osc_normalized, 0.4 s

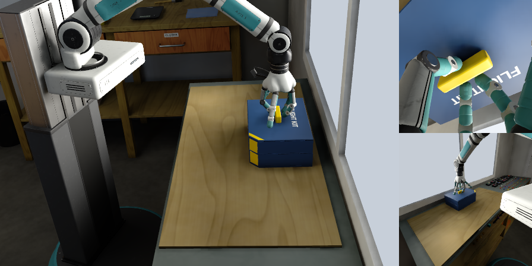R 689 151 938, 0 -1 -100, 95 32 0, 27, tips 0 -21 147, 112 -36 129, 12 18 147, -12 17 147, -113 -37 129. Base. Camera 1029 -1208 1708, -37 78 -52, 92 38 -8

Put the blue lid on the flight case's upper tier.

[-0.005, -0.001, 0.088, 0.000, 0.000, 0.000, 0.52, 0.000, -0.041, -0.001, 0.000, 0.000, 0.000, 0.025, 0.032, 0.000, -0.029, 0.036, -0.001, 0.000, 0.000, 0.000, 0.000, 0.000, 0.000]
